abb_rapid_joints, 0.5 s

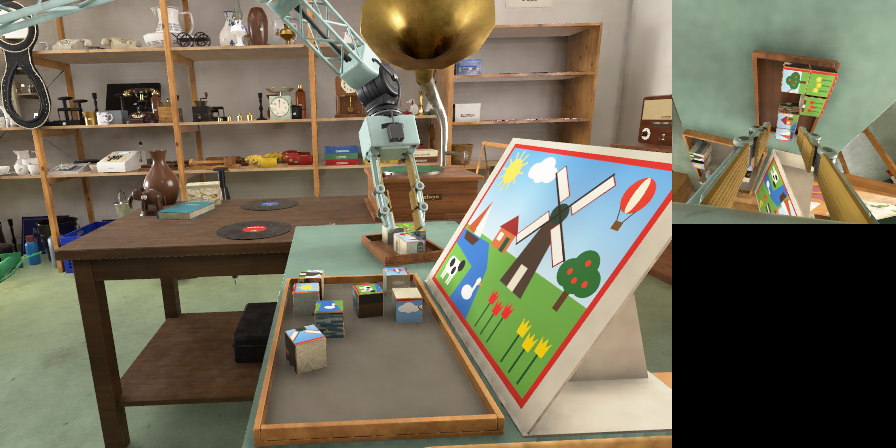R joints -29 63 66 -32 65 -54, 934 312 84, 10 -49 -86, 98 18 1, 54. Torso joints 152. Camera 760 -625 307, 2 97 -24, 100 -3 -3
MoveAbsJ [-28.8,62.8,66.1,-32.0,64.8,-54.1], vmax, fine, tool0;
g_MoveTo 54.0;
Set_torso [152.1];

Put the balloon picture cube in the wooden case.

MoveAbsJ [-23.2,57.0,78.0,-34.5,60.6,-50.6], vmax, fine, tool0;
